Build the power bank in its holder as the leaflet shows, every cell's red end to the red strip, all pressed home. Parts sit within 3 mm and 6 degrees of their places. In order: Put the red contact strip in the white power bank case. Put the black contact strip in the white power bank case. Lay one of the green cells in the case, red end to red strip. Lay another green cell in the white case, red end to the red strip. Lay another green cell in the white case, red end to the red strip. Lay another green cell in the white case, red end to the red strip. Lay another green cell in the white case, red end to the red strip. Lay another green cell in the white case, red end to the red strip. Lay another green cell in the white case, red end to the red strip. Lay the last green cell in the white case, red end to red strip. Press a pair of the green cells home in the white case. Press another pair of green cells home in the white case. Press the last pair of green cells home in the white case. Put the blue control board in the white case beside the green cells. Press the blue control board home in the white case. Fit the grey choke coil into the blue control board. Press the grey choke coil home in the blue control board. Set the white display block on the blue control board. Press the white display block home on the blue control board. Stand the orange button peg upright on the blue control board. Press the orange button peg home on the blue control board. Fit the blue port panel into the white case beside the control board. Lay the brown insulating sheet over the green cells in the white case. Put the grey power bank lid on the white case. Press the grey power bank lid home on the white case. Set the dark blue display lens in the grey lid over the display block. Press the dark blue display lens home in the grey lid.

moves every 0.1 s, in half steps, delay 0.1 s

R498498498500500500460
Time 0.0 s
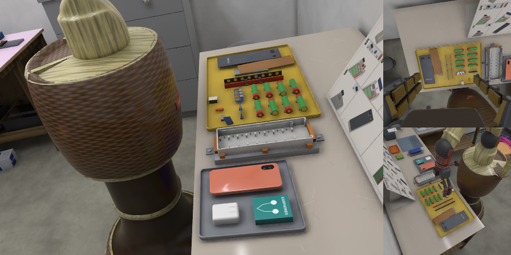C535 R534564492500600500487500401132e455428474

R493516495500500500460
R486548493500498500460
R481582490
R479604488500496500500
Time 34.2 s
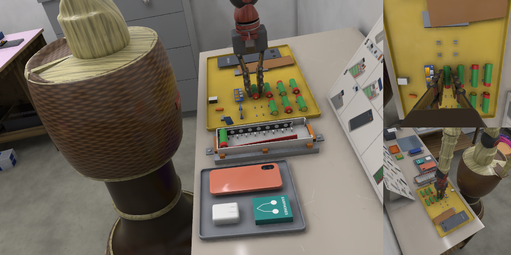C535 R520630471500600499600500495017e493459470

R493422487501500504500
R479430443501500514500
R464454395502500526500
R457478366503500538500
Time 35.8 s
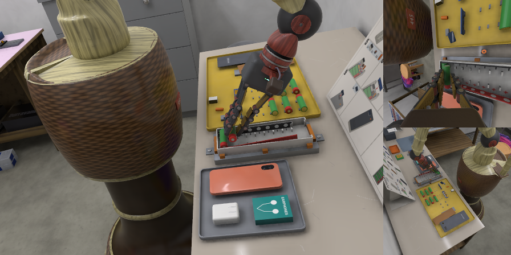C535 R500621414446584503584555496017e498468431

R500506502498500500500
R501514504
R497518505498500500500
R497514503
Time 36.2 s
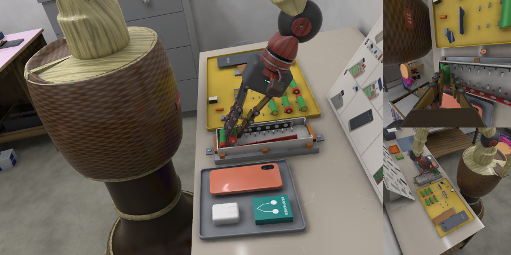C535 R500624414445584502584555495017e500470431

R494510501
R496508501
hold
R498502500500500498510
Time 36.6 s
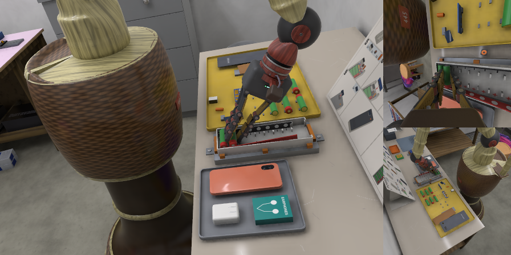C535 R500627414445584502583555495017e501472430

R498500500500500498507
hold
hold
hold
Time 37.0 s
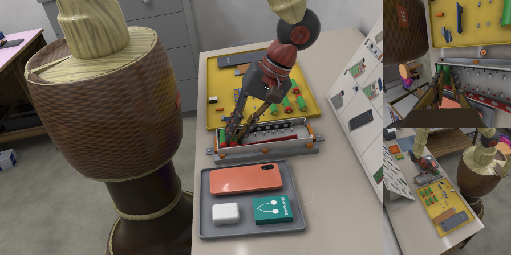C535 R500627414446584502584554495019e500472430

hold
hold
hold
R504486501
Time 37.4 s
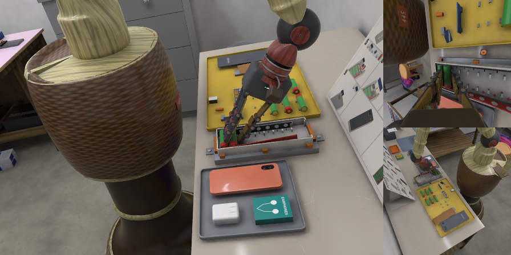C535 R500627414446584502584554495024e500472430

R511470502
R512450508500500500503
R509440521500500498500
R523450554499500488500
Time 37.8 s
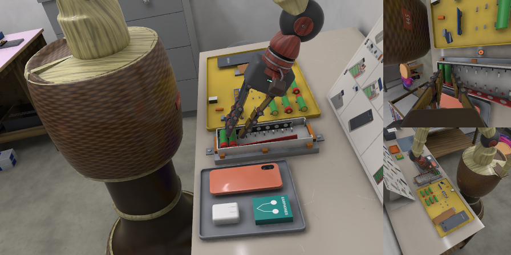C535 R502620415446584502584554495024e497465434

R541470591499500478500
R550490612499500469500
R555500615500500465500
R553504613502500463500
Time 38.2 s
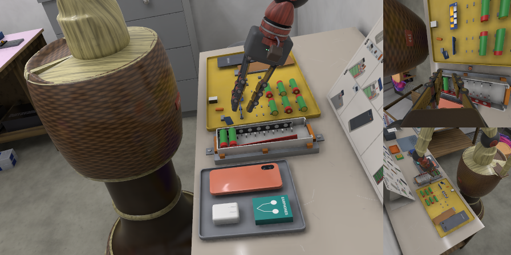C535 R511615434461592500592538495027e493456449

R555504613503500460500
R552506611503500460500
R551510605502502463500
R543518591502502471500
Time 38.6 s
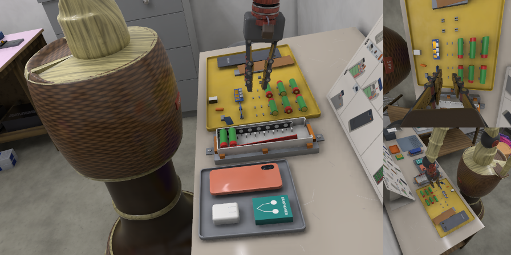C535 R523617458488599499599512495027e488452463

R535526572502500481500
R520534541
R507536515503500495500
R500524502
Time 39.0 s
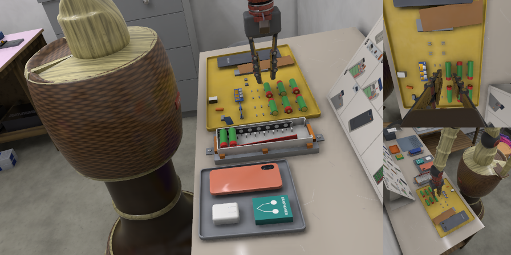C535 R529623470499600499600501495027e492457470

hold
hold
hold
R500512498
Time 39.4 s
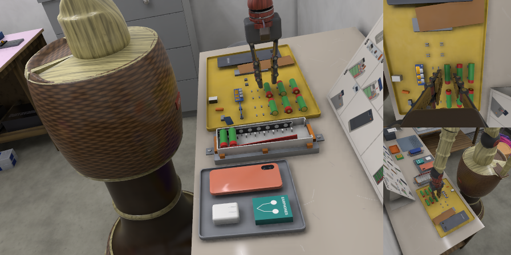C535 R529625471500600500600500495027e493458470

R501526496500500502500
R499526496
R500516498
R498508498
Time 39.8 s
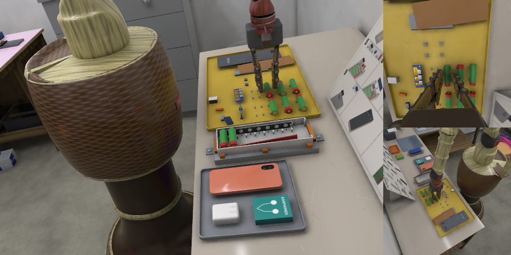C535 R530630470499600500600501495027e497462469

R498504498
hold
hold
R500496498502500500485
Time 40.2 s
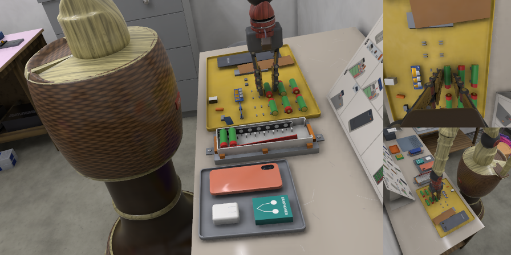C535 R530632470499600500600501495027e497463469

hold
hold
R498498500
hold
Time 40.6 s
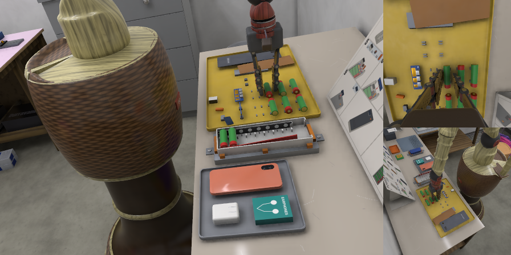C535 R530632470499600501600501495027e497463469

hold
hold
hold
hold
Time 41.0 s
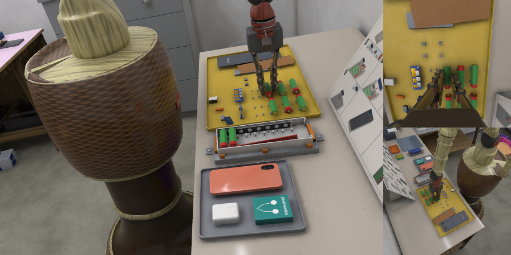C535 R530632470499600501600501495017e497463469

R498496498500500500493
R498496498500500500504
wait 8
R497496497
hold
hold
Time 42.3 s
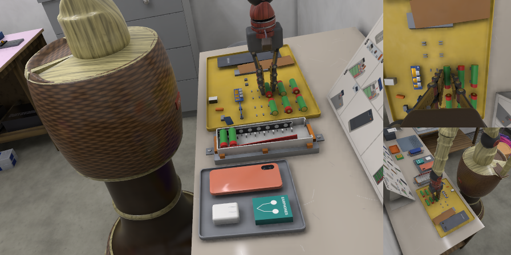C535 R530632470499600501600501495017e497463469

hold
R498486498
R498472498
R498450498
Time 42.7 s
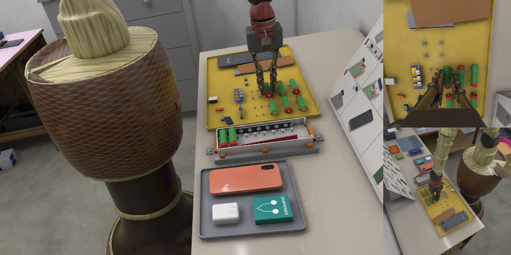C535 R529631470499600501600501495017e497462469

R496434493
R485432460500500508500
R468446423500500518500
R458468397500500529500
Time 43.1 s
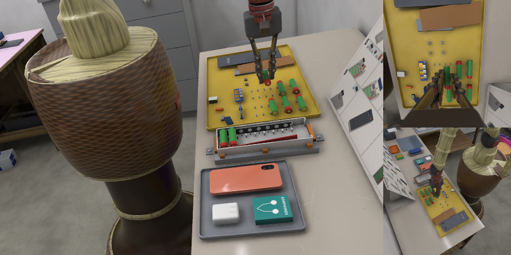C535 R527618465496600501600504495017e488452464

R453488384500500537500
R452498380499500541500
R448502381499500541500
R449502385499500539500
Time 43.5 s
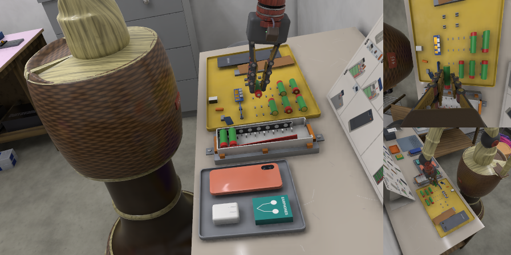C535 R518615441470595503595530495017e493456448

R450502388499498539500
R456508399499498531500
R463516418499498521500
R475524444
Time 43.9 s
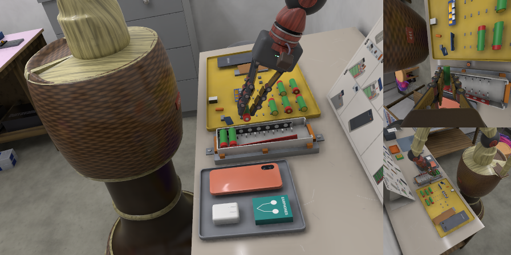C535 R508617419448585504585552496017e498466434

R485526469
R491518488498500500500
R497506497498500500500
hold
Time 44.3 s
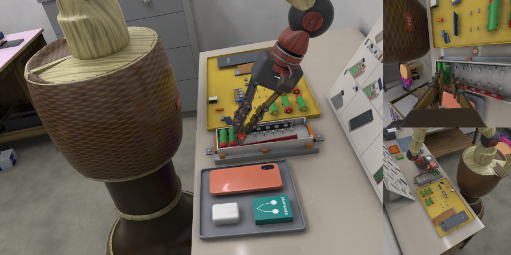C535 R505621413446584503584554495017e499470431

hold
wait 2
R498498502
R499498504
hold
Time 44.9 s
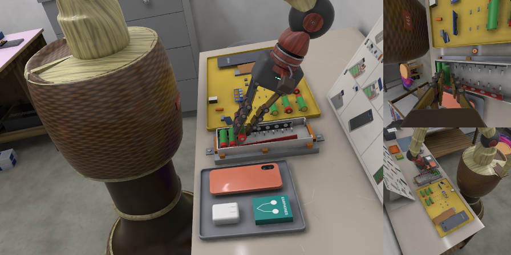C535 R506621413446584503584554496017e500470431

hold
hold
R500506502502502500500
R501514504
R498516502
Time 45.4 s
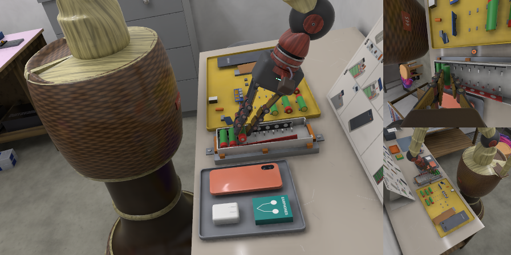C535 R506623413446584504584555495017e501471430

R496514501502500500500
R496510501
R496508501
hold
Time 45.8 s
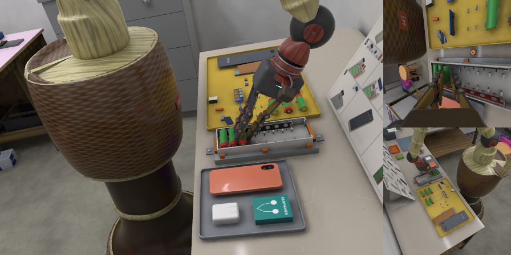C535 R506626413446584505584555496017e502473430

R497502503500500500510
R498498502500500500507
hold
R498498500
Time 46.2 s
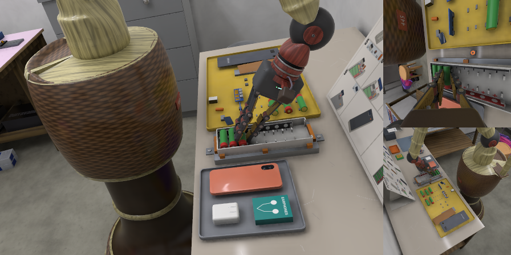C535 R506627414446584505584555496022e502474429

hold
hold
hold
hold
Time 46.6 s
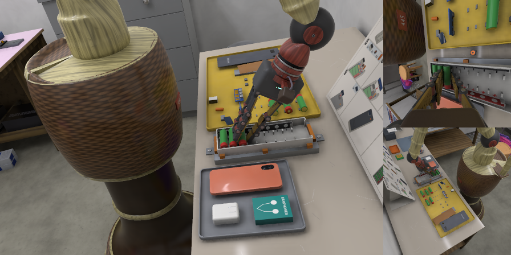C535 R506627414445584505584555496024e502474429

R504484501
R511470502
R517450511500500498500
R525442527498500492503
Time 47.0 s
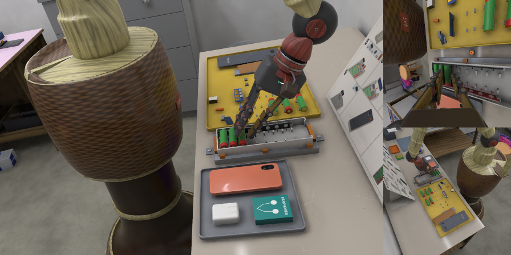C535 R508622414446584505584554496024e500470431

R551456560498500474503
R575480594496500456503
R588498607496500446503
R590508605497500443500
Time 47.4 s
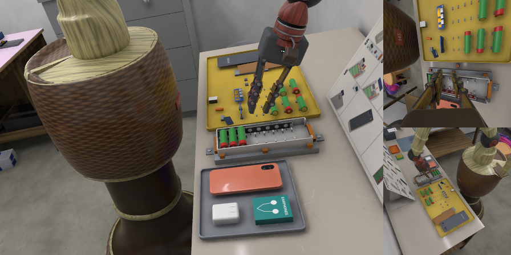C535 R522616431471596501596529495027e494458445

R581516592499500451500
R566524575499500461500
R542534548500500475500
R518538523
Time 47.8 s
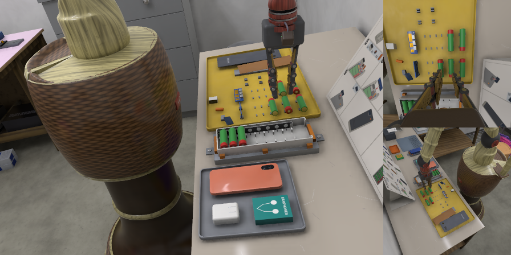C535 R537622447498600499600502495027e493458455

R505526505
hold
hold
hold
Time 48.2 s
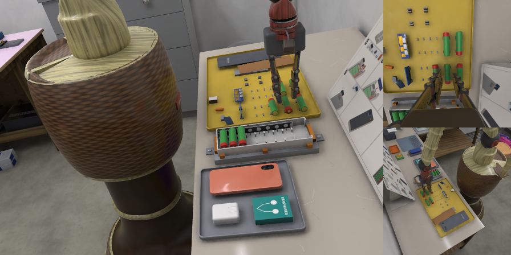C535 R538625448499600500600501495027e495460455

hold
hold
R500498498
hold
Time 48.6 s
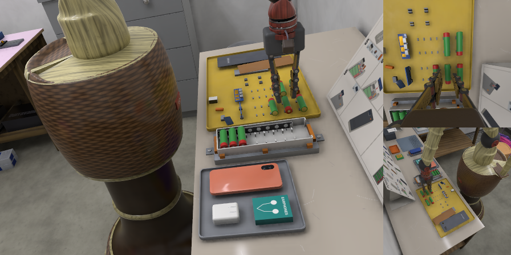C535 R538625448500600500600500495027e495460455

hold
R500512498
R502526498502500498500
R500526498
R500514498
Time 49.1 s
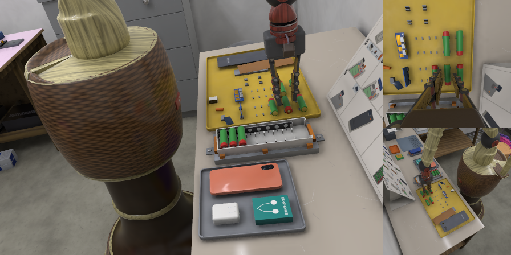C535 R538629447500600500600500495027e498464454

R498508498
R496506499
R498502498
hold
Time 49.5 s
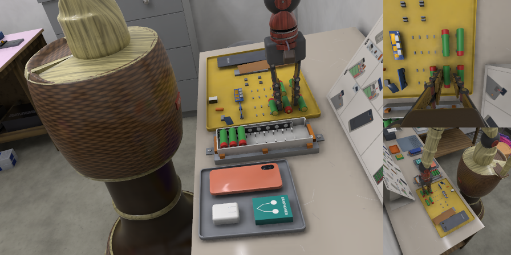C535 R538632447500600501600500495027e499465454

R500496498500500500485
hold
hold
hold
hold
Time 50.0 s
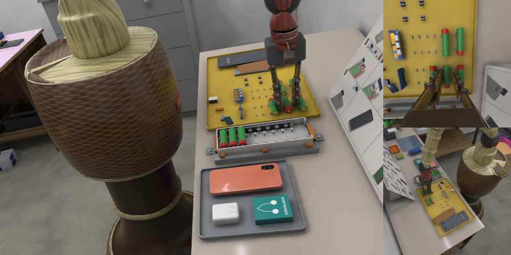C535 R538632447500600500600500495023e499465454

hold
hold
hold
R498498500500500500493
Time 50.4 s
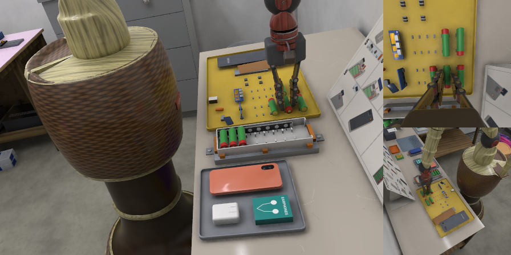C535 R538632447500600500600500495017e499465454

R498498500500500500504
hold
hold
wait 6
R498486498
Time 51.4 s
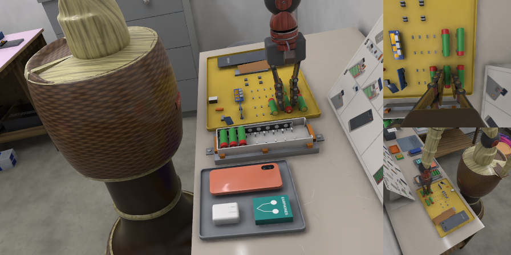C535 R538632447500600500600500495017e499465454

R498472498
R498444498
R490426490501500504500
R465432453501500520500
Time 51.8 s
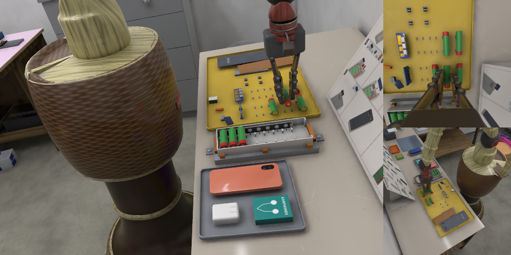C535 R538622447500600500600500495017e493458454

R433456415501500539500
R420480391502500555500
R417496388502500563500
R423508399501500557500
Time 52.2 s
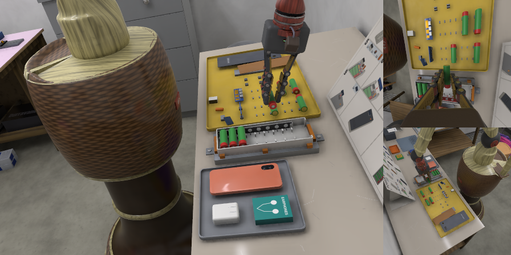C535 R522616427465594503594535495017e496461442

R434512417498500546500
R450520442498498527500
R467524464498498511500
R482516484
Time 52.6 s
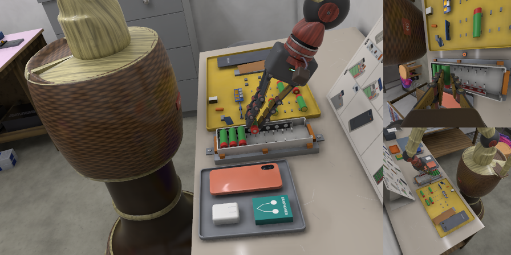C535 R512621413445584504584555496017e501471432

R495504495
hold
hold
hold
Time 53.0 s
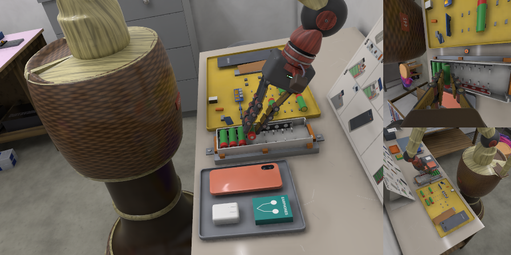C535 R511622412446584503584555496017e502472431

hold
R497498503
hold
R498496502
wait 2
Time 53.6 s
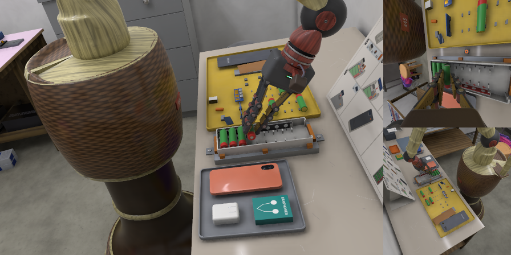C535 R511622413446584503584555496017e502472432

R498506502
R500516502498500500500
R498518502
R498514500
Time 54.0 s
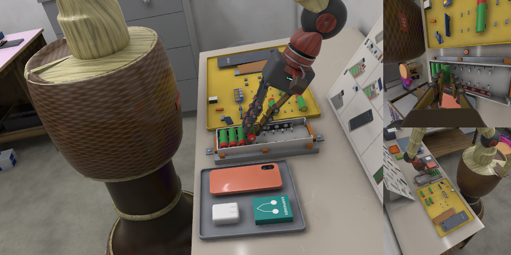C535 R511624413445584503583555495017e503474431

R496510501
R496508501
R497504503
R497502503500500500510
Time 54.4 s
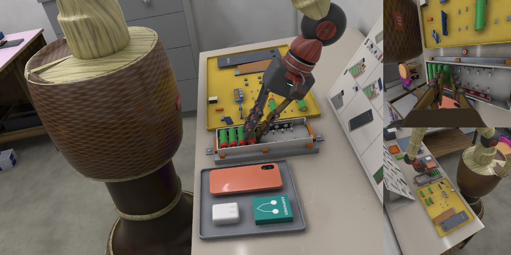C535 R511627413445584502584555495017e504476431

R498498500500500500507
R498498500
hold
hold
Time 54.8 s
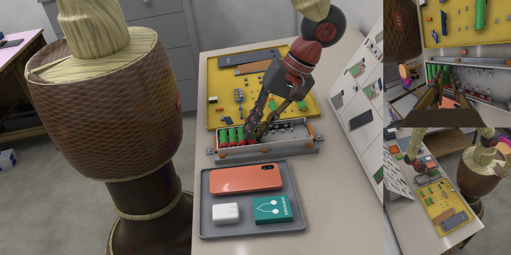C535 R511627413445584503583555495020e504476431

hold
hold
hold
R502486502
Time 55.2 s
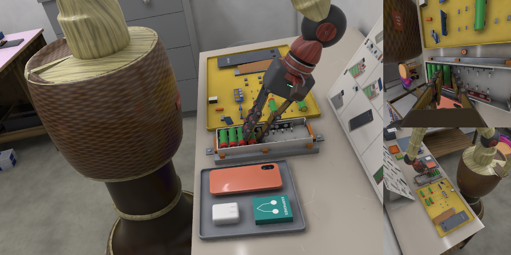C535 R511627413445584503583555495024e504476431

R509470502
R514448507500500498503
R515438519499500496500
R531448554499500488500
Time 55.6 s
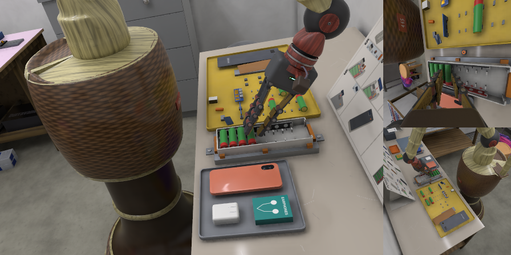C535 R513620414446584502584554495024e501469434

R552472591499500478500
R564490610500500471500
R569500613500500465500
R571504611501500461500
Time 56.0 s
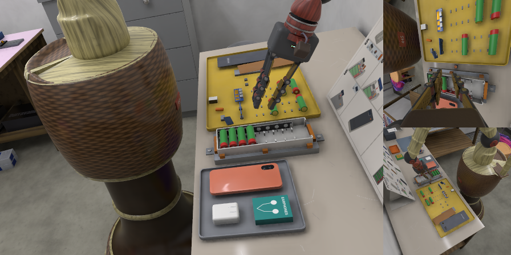C535 R525615433461592501592539495027e498461448

R568504610501500461500
R566506608502500463500
R565508606502500463500
R558516593502500471500
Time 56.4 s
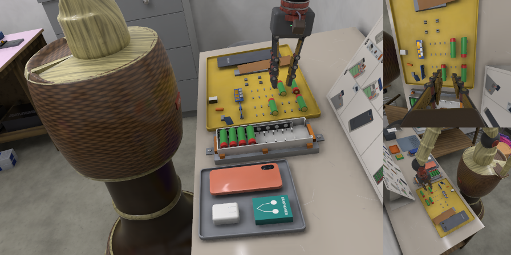C535 R540617456487599500599513495027e495457462

R546524574502500481500
R526536543502500489500
R510538516
R500524502
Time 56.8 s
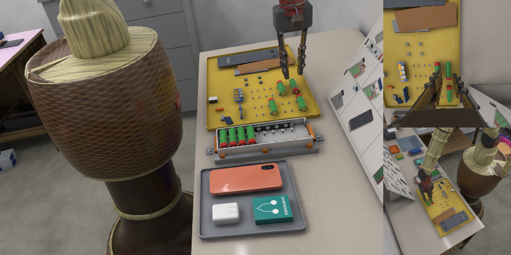C535 R548623469499600499600501495027e499462469

hold
R500498498502500498500
R498498498
hold
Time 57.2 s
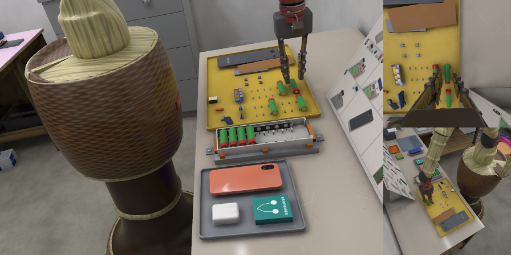C535 R549625469500600500600500495027e499463468

hold
hold
R497496497
hold
hold
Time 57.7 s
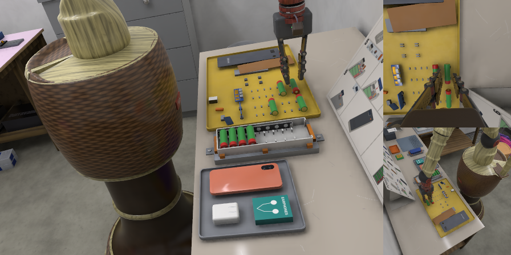C535 R548625469500600500600500495027e499463468

hold
R500512498
R502526498500502500500
R500526498
R500516498
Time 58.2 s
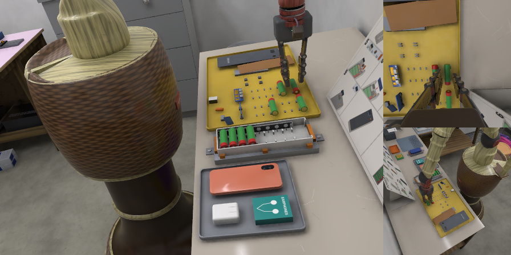C535 R549629469500600500600500494027e502466468

R498508498
R498504498
R498502498
hold
